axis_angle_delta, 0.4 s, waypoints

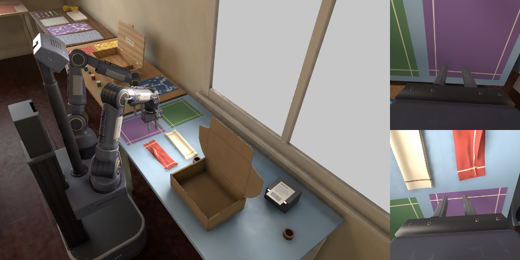R 410 -15 55, -1 -1 -100, -100 3 1, 36. L 414 171 55, 0 0 -100, -100 3 0, 36. Base. Camera -148 -1155 1070, 47 62 -63, 81 -58 3

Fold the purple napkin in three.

right position: 0.2 3.0 -3.9; rotation: 0.92 -0.37 0.12 0.3
left position: 0.1 3.0 -3.9; rotation: 0.53 -0.10 0.85 0.6
base: 0.0 0.0 0.0
